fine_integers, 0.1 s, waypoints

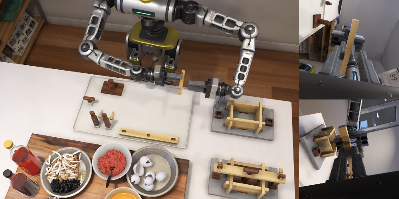R 368 256 206, -11 99 0, 0 0 100, 11. L 393 316 205, 11 -99 0, 0 0 100, 34. Base. Camera 1197 418 1432, -48 -19 -86, -30 95 -4
36756,25568,20591,1213,-21626,-21612,1084,39337,31601,20534,15708,891,917,3414,0,0,0

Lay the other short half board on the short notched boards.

36853,25591,20540,1222,-21634,-21604,0,39585,29090,20631,15709,890,916,3414,-15,-1,1
